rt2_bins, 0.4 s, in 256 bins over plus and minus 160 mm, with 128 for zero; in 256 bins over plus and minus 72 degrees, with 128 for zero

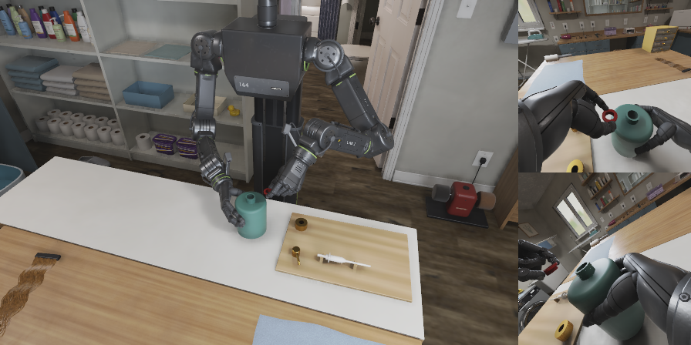R 515 84 78, 11 96 -24, 99 -12 0, 81, tips 12 -9 103, 17 92 103, 3 89 105, -10 89 102, -24 85 87. L 509 143 158, 7 -59 -80, -99 -11 0, 12, tips 12 -23 104, 13 -56 105, 5 -38 53, -8 -36 48, -18 -35 43. Base. Camera 1162 325 755, -75 -24 -62, -30 95 -1

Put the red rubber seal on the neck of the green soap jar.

0 128 128 128 128 128 128 28 128 128 128 128 128 128 128 128 128 128 128 128 128 128 128 129 120 127 128 128 125 255 128 130 129 128 125 129 128 128 128 128 128 127 128 128 128 128 128 128
